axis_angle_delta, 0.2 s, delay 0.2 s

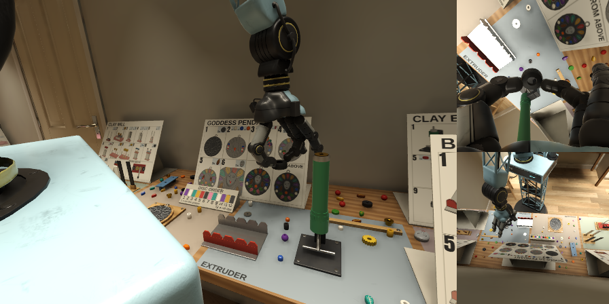R 568 168 964, 4 0 -100, 98 -19 4, 29, tips 0 -29 158, 30 109 169, 0 24 160, -30 106 170. Camera 153 -163 1141, 59 77 -26, 78 -62 -8

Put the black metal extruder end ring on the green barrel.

position: -0.9 -2.4 3.5; rotation: -0.01 0.01 1.00 31.1; gripper: 1.4; thumb: 0.0 0.3 -0.1; index: 0.0 0.0 0.0; middle: 0.0 -0.5 -0.2; ring: 0.0 0.1 0.0
